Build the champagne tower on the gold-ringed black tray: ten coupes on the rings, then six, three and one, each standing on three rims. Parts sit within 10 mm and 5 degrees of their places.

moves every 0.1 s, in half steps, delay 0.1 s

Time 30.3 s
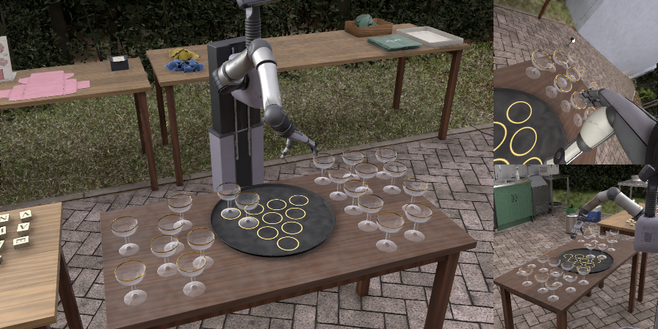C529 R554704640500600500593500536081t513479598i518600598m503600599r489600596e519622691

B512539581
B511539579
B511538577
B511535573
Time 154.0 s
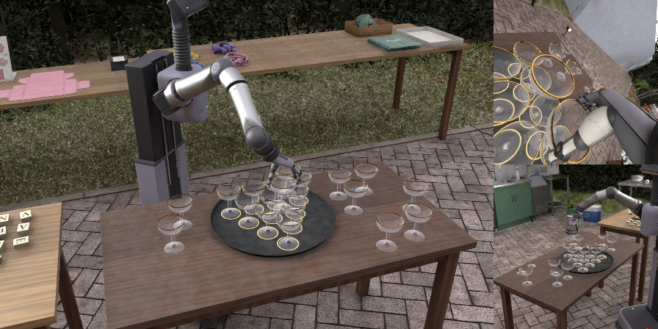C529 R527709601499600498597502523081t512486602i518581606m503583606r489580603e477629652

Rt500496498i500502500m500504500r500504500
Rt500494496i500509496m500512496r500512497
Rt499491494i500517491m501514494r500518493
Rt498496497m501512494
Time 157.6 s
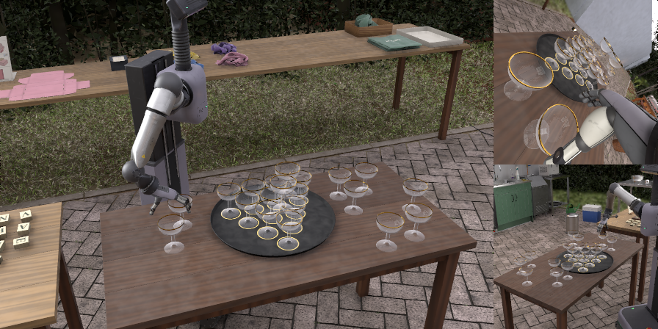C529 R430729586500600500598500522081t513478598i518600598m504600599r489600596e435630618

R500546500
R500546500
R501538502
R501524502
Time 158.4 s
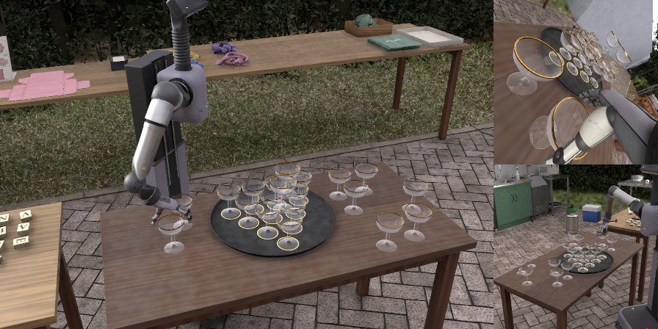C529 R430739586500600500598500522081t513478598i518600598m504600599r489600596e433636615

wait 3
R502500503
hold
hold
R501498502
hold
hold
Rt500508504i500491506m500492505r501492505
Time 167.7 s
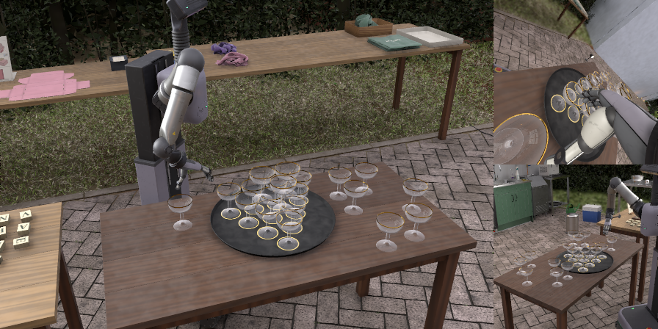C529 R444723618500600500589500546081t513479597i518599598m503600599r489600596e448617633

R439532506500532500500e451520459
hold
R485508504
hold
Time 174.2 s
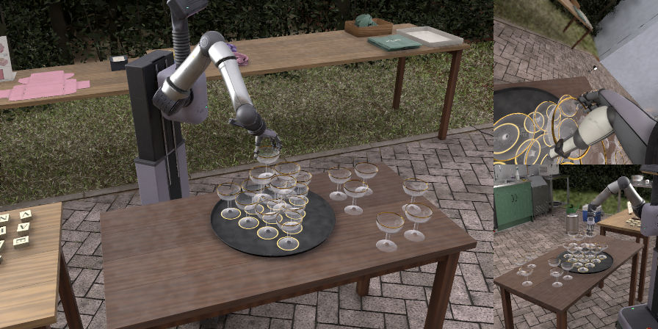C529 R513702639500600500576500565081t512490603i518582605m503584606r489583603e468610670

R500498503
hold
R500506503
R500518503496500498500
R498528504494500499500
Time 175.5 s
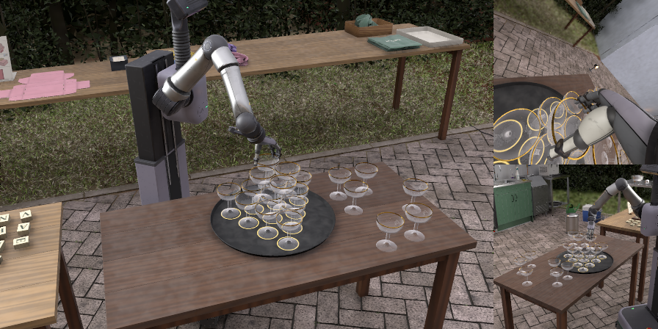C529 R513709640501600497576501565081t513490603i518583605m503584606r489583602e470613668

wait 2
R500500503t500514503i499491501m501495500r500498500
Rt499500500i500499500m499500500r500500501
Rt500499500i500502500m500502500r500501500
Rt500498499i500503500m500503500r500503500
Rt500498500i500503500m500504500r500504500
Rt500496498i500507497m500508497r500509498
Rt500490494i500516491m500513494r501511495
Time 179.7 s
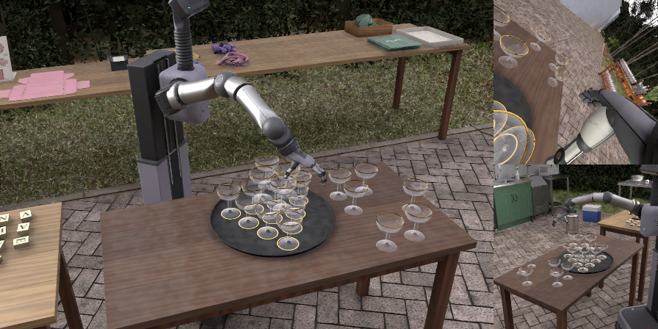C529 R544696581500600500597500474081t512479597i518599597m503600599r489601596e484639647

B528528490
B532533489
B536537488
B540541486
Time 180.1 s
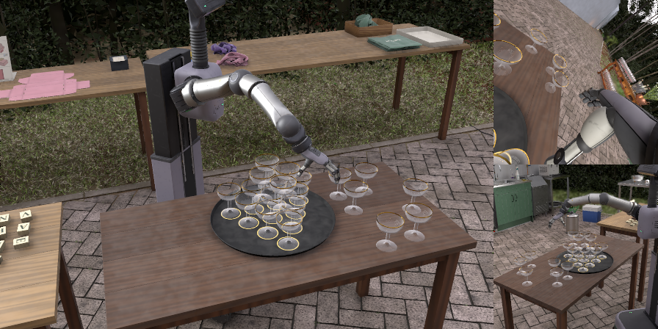C529 R554697583500600500596500471081t512479597i518599597m503600599r489601596e495639651

B543544485
B546547484
B548549484
B550550483
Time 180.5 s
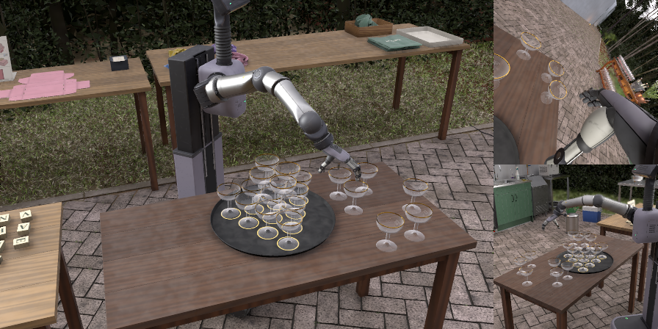C529 R575697588500600500594500467081t512479597i518599597m503600599r489601596e522639659

B550551483
B551552483
B551552483
B550551483
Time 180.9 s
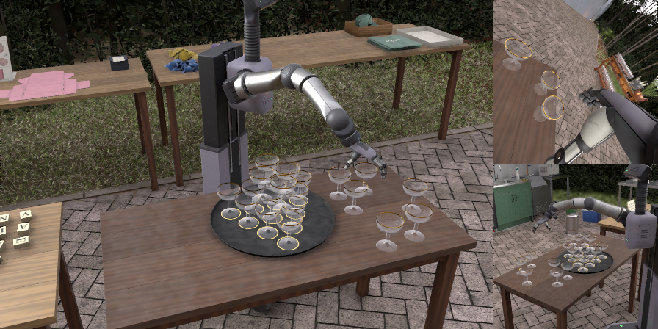C529 R597697592500600500592500462081t512479597i518599597m503600599r489601596e548639665

B548549483
B547548484
B545545485
B541542486
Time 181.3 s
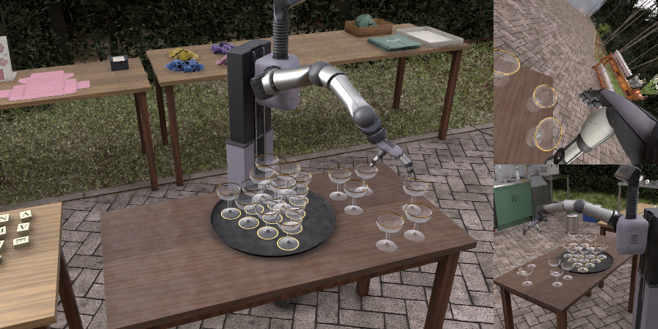C529 R618697594500600500590500457081t512479597i518599597m503600599r489601596e572639670

B537538487
B534535488
B530531489
B525526491
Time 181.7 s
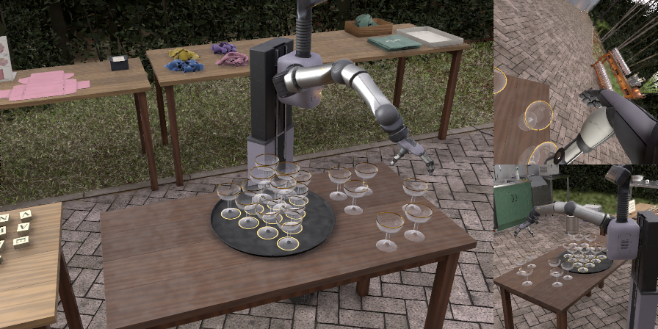C529 R634697595500600500589500454081t512479597i518599597m503600599r489601596e590639673

B520521493
B515515495
B510510497
hold
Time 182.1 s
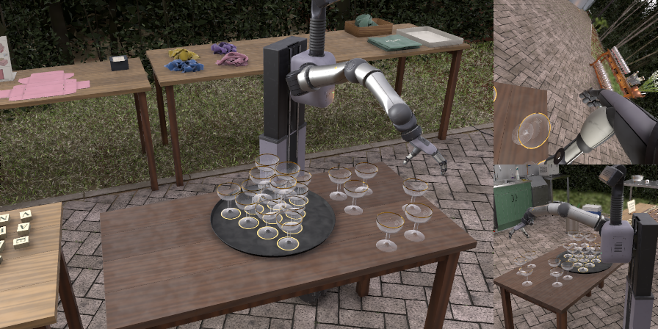C529 R642697596500600500588500452081t512479597i518599597m503600599r489601596e597638674

hold
hold
hold
hold
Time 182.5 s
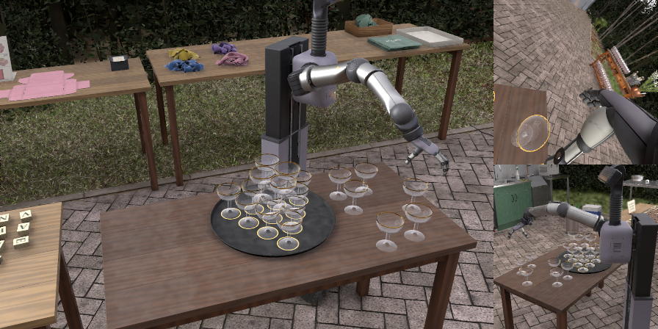C529 R642696596500600500588500452081t512479597i518599597m503600599r489601596e598639674

hold
hold
hold
R501536502500506500500
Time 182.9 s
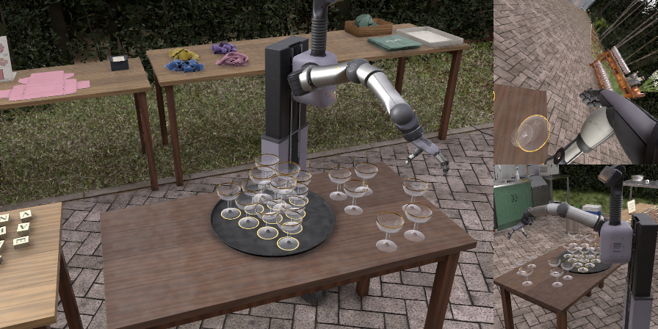C529 R643697596500600500588500452081t512479597i518599597m503600599r489601596e598639674

R504576502500514500500
R507614502500520500500
R507630500500524500500
R506630501500524500500
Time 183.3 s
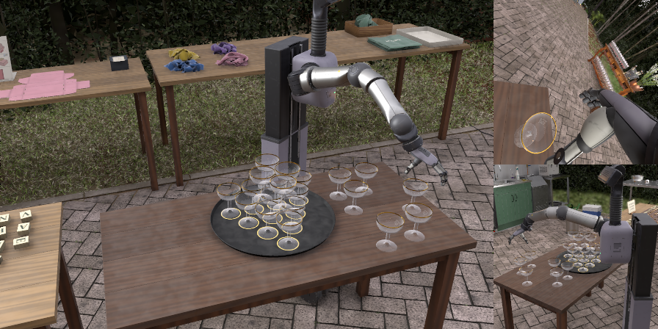C529 R643712595500600500583500444081t512479597i518599597m503600599r489601596e601645673

R504618502500522500500
R502580503499516498500
hold
hold
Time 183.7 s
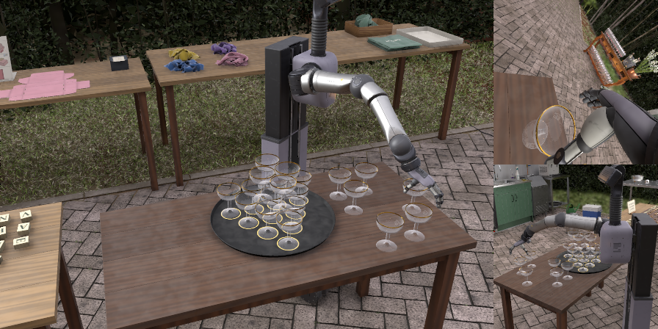C529 R644727595500600500577500436081t512479597i518599597m503600599r489601596e603654673

hold
hold
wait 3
R497496502
hold
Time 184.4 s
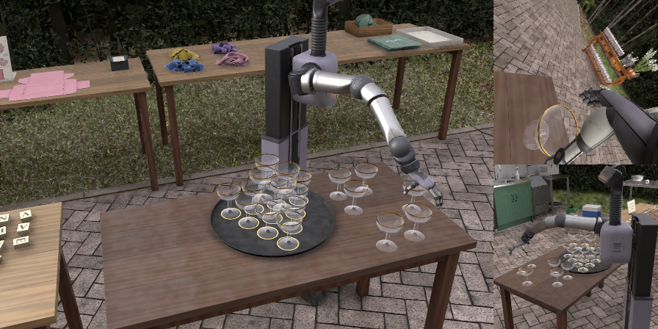C529 R644728595500600500577500436081t512479597i518599597m503600599r489601596e603654673

hold
hold
hold
R500510503
R500524503
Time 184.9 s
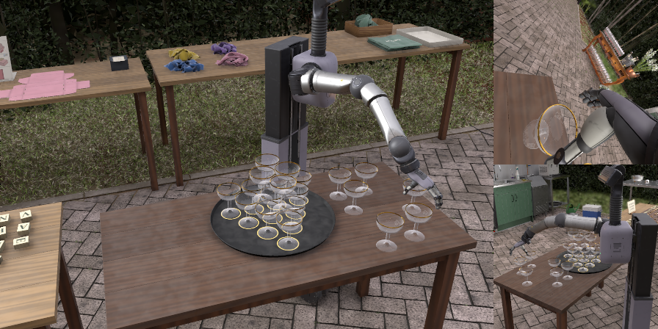C529 R644728595500600500577500436081t512479597i518599597m503600599r489601596e603654673

R500540503
R501546502
R502544503
R501538504
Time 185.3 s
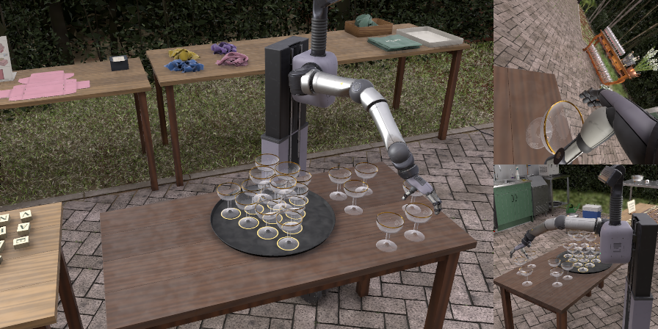C529 R644735595500600500577500436081t512479597i518599597m503600599r489601596e602659671

R500524503
hold
hold
R500498503
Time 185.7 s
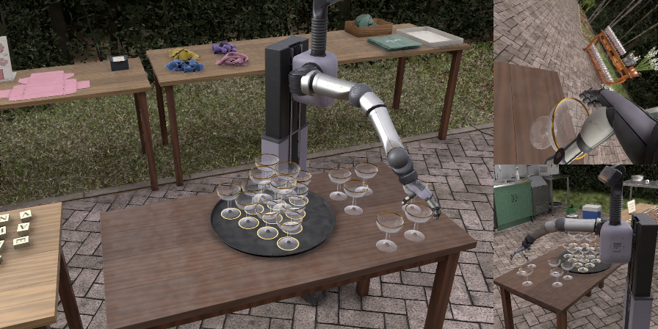C529 R644738595500600500577500436081t512479597i518599597m503600599r489601596e602661671

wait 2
Rt500507504i500494504m500491505r500492505
Rt500512506i500490506m500488506r500488506
Ri500490506m500488505r500488505
Ri500490505m500488502r500488503
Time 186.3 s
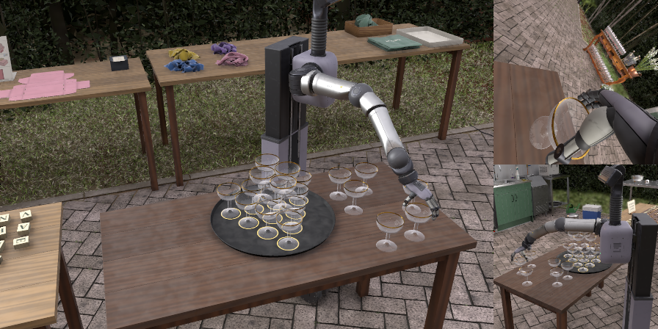C529 R644739595500600500577500436081t512487602i518592603m503590605r489590601e602661671

Rt501501501i500490503m500489501r500489501
Ri500496501m500497501r500491501
Rt500513503i500499500r500499500
Rt499527505i500497501m501498500r500502500
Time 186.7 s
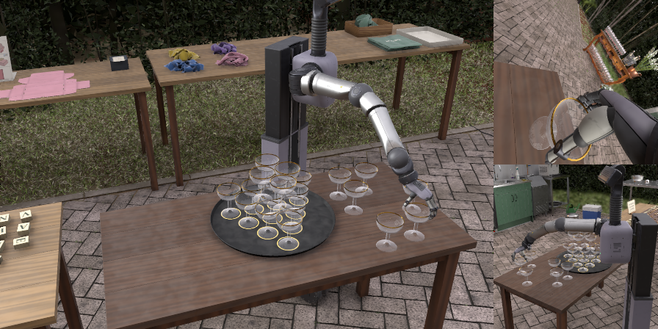C529 R644738595500600500577500436081t513486602i518586605m503584606r489583602e602661671

Rt499535504i499490502m501494500r501500500
Rt499530503i499487503m501491500r501495501
Rt500532503i499481504m501484500r501493501
R501498502498500501500
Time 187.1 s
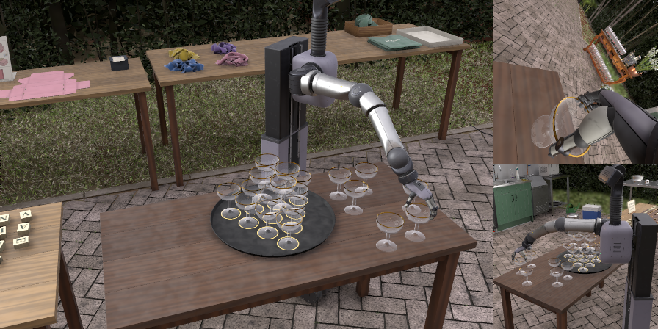C529 R644738595500600500577500436081t513492604i518587605m503586605r489587602e602661671

hold
Rt499534502i499483503
hold
hold
R500474503
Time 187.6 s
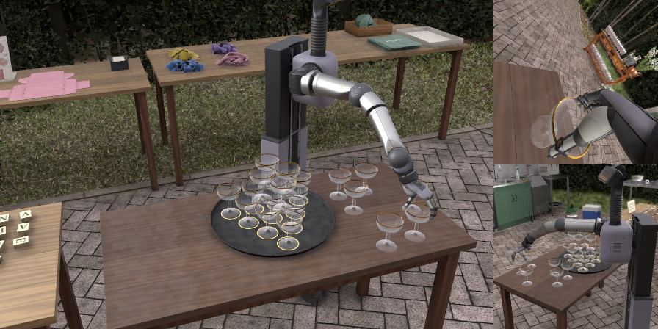C529 R644738595500600500577500436081t513491604i518586605m503585605r489585602e602661671

R500444503
R501402502
R500374503
R496360505e500416520
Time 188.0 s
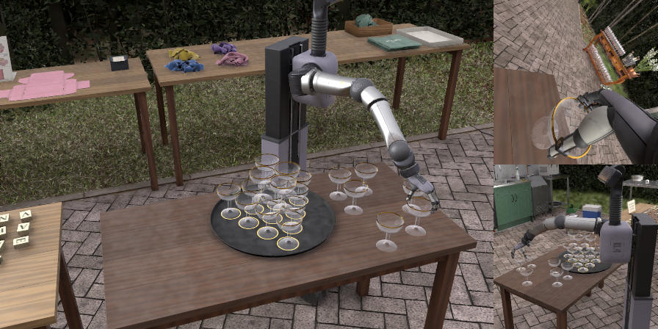C529 R644727595500600500577500436081t513491604i519586605m503585605r489585602e603653673

R492364506500498500500
R477388513500496500500
R457416523500494500500
R427446536500490500500
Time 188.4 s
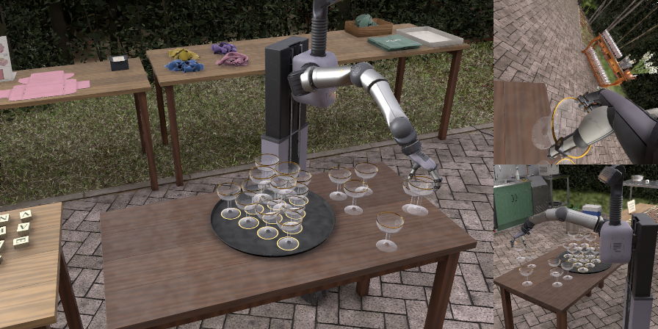C529 R641708596500600500578500437081t513491604i519586605m503585605r489585602e602640677

R401466551500486500500i498484503r502494501
R381478561500482500500
R372484566500482500500
R368486568501482502500
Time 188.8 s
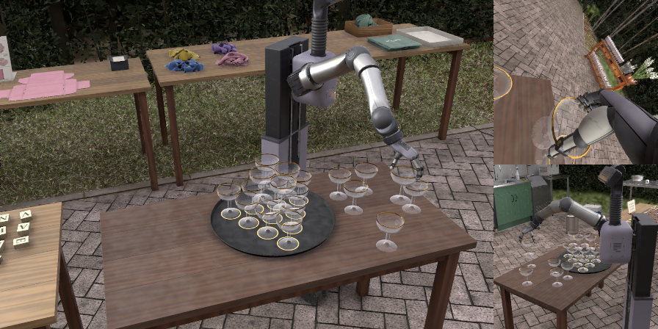C529 R624703605500600499583499444081t513491604i518587605m503585605r490585602e596626681

R367488569501484502500e435426514
R367488569501486502500
R366488568500488500500
R366488568500490500500
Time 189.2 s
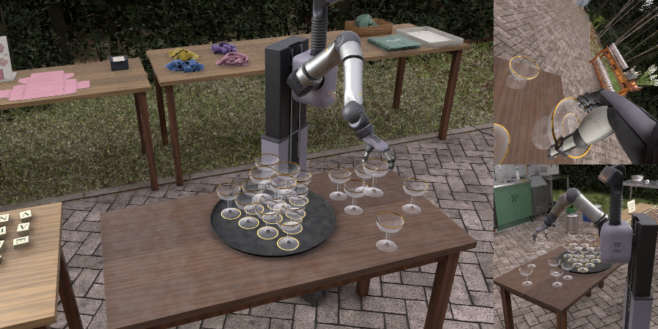C529 R605702614500600499587500450081t513491604i518587605m503585605r490585602e588616683

R367488567500492500500
R367488567501492502500
R367488567
R367488567501498502500
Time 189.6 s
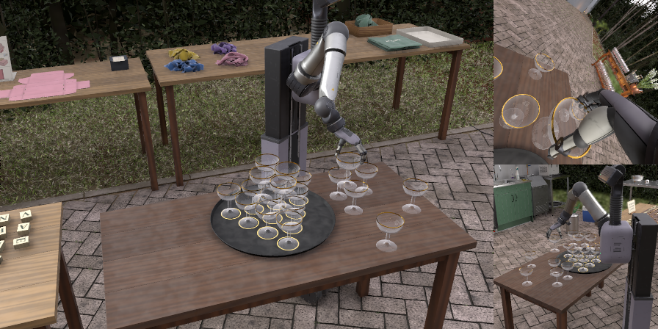C529 R580700626500600499589500455081t513491604i518587605m503585605r490585602e575607686

R367488567501502502500e459480509
R367488567501506502500e468488504
R366488565501508502500e482500493
R369492565501510502500e476502488
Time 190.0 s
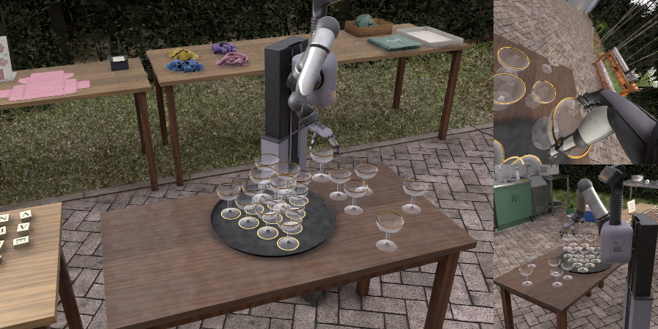C529 R559698636500600500588500453081t513491604i518587605m503585605r490585602e569604688

R373498562501512502500e476508475
R395512550501512502500e476516463
R419522539501510502500t498534503i497485503r501493501e477520460
R453522524
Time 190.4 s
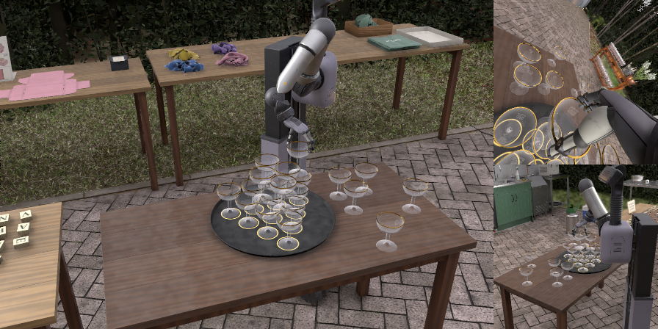C529 R542699644500600500586500448081t513491604i518587605m503585605r490585602e566605685

hold
R492504506
hold
hold
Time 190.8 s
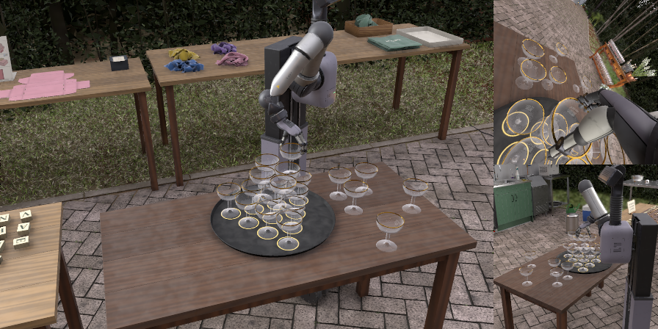C529 R538701646500600500585500447081t512491604i518587605m503585605r489585602e564607681

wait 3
R503498500
hold
hold
R503498500
hold
hold
R500512503502500499500
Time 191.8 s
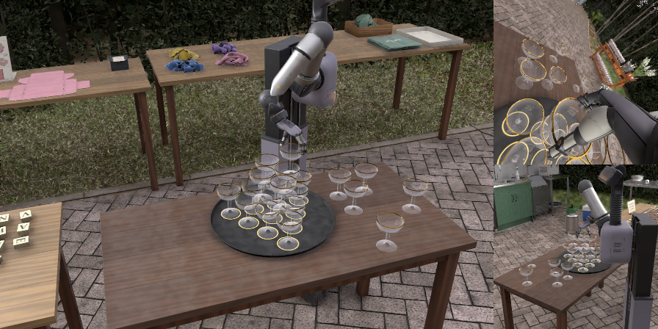C529 R538702646500600500585500447081t512491604i518587605m503585605r489585602e564607681

R500524503506500498500
R500532503
R500532503
R501526502
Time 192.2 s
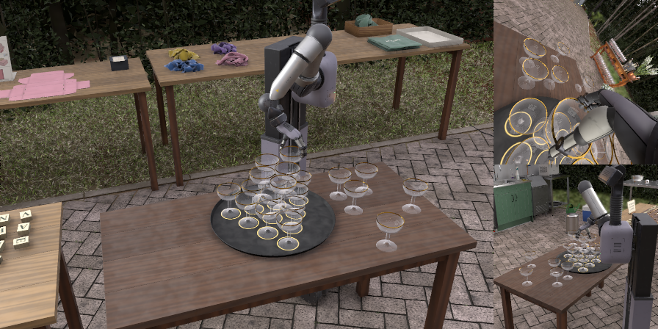C529 R538706646501600503585501447081t512491604i518587605m503585605r489585602e562609678

R501520502
R501512502t500534503i498485503
R501508502
hold
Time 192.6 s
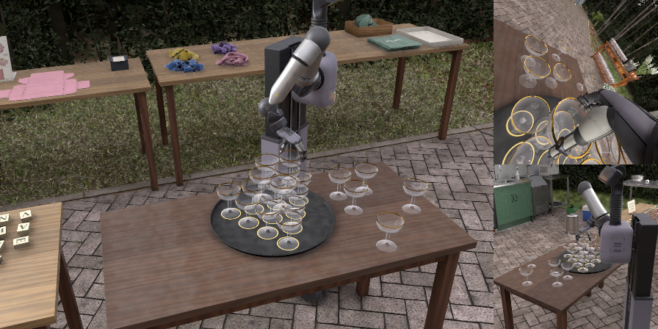C529 R538709646501600503585501447081t512491604i518587605m503585605r489585602e560610676

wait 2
Rt499517503i499493502m501493500r500496501
Rt500499500i500499500m500499500r500500501
Rt500499500i500501500m500502500r500502500
Rt500498499i500502499m500503500r500503500
Rt500498499i500504499m500504500r500504499
Rt500494497i500507496m500509497r500511496
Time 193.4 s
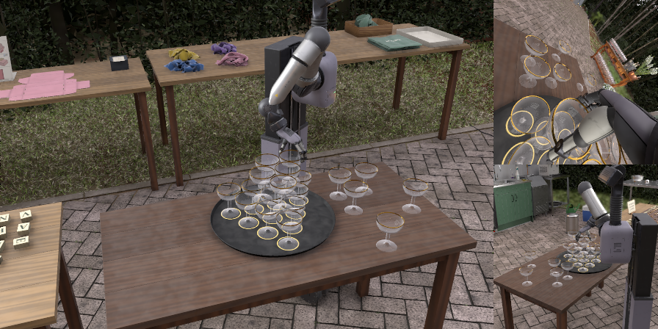C529 R538709646501600503585501447081t512486602i518589604m503587605r489588602e560610676

Rt502488493i500513492m500512494r500513494
Rt497492495i500510493m501510494r500510495
Rt498496497i500506496
hold
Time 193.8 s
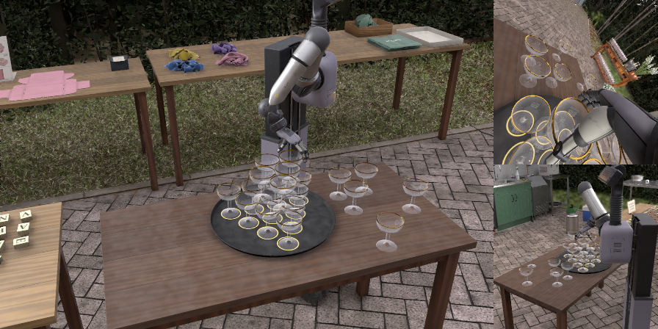C529 R538709646501600503585501447081t513477597i518599598m503598601r489599597e560610676

Rt499501500
Rt502501500i500499501
R504484499
R511454494
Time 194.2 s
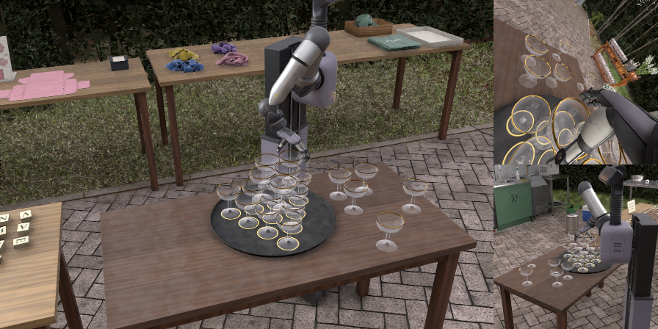C529 R538709646501600503585501447081t511479597i518600598m504600599r489601596e560610676

R530440480497498500500
R557446456496496501500
R584466435
R602484419
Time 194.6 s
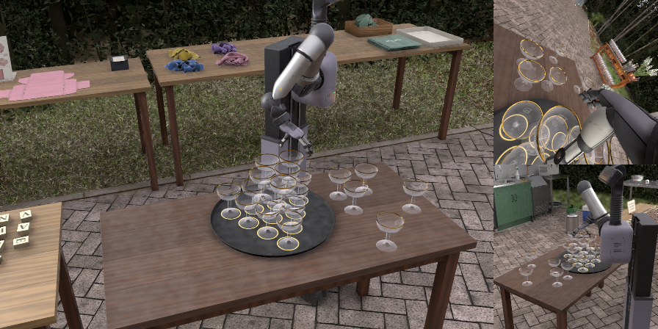C529 R543701642501600502585500448081t512479597i518600598m504600599r489601596e568608681

R610498410497502500500e552516503
R616506408496504501500e549522495
R615518410496508501500e546530488
R613532411497510500500
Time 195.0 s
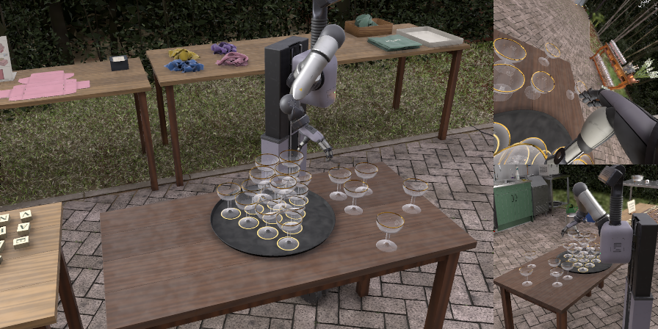C529 R561701627500600501585501447081t512479597i518600598m504600599r489601596e577611681

R611544412497512500500
R610552413499514498500
R610554413499516498500
R608556414499516498500
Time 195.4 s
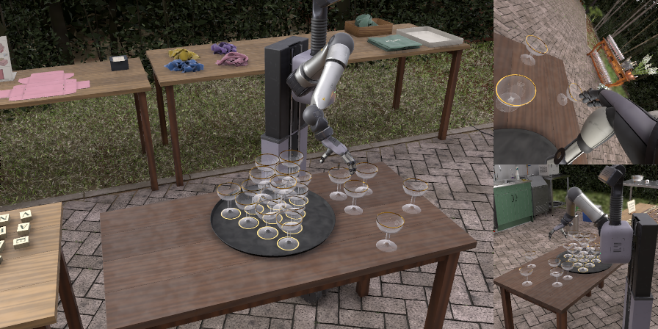C529 R579708613499600500582501442081t512479597i518600598m504600599r489601596e584620676

R608556414497518500500
R607556413497520500500
R607554413497522500500
R607554413499524498500
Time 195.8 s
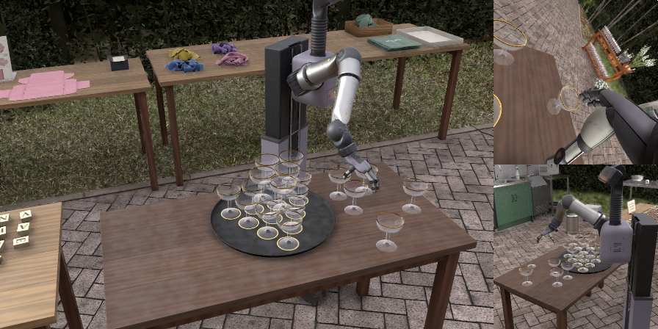C529 R596717598499600500575501434081t512479597i518600598m504600599r489601596e591633671

R602552416499522498500
R594548423499522498500
R572538440497518500500
R543522464
